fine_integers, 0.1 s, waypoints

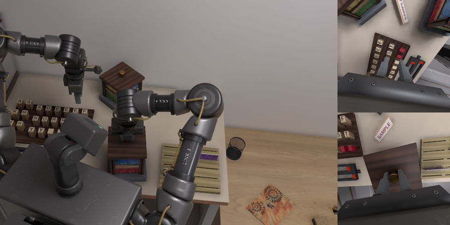R 405 -3 181, 18 9 -98, 44 -90 0, 25. L 490 249 201, 0 0 -100, -90 -43 0, 28. Base. Camera -323 -337 1266, 63 16 -76, 35 -93 10
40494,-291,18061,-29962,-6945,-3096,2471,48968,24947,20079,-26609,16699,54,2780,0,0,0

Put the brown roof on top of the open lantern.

40681,-220,17261,-29961,-6946,-3090,0,48988,24945,20089,-26614,16708,62,2780,1,0,-4
